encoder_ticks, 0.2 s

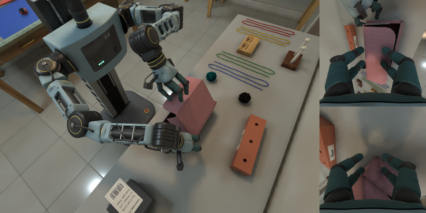R joints 76 19 -53 54 71 -84 171, 667 -126 60, 25 34 -91, -76 -51 -40, 40, tips 19 -28 131, 19 28 131, -19 28 131, -19 -28 131. L joints 100 7 -74 83 -115 100 -109, 548 -32 210, 54 1 -84, -84 -1 -54, 37, tips 19 27 131, 19 -27 131, -19 -27 131, -19 27 131. Torso joints 552. Base. Camera 719 -317 688, -35 37 -86, 80 59 -7
2909,2269,1446,2660,2852,1090,3988,40,19,-28,131,19,28,131,-19,28,131,-19,-28,131,3187,2128,1211,2989,742,3182,807,37,19,27,131,19,-27,131,-19,-27,131,-19,27,131,552,0,0,2048

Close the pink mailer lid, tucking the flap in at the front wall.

2910,2268,1446,2658,2852,1090,3987,40,19,-29,131,19,28,131,-19,28,131,-19,-29,131,3164,2133,1188,2986,720,3149,806,44,19,32,131,19,-28,131,-19,-28,131,-19,28,131,552,0,0,2048
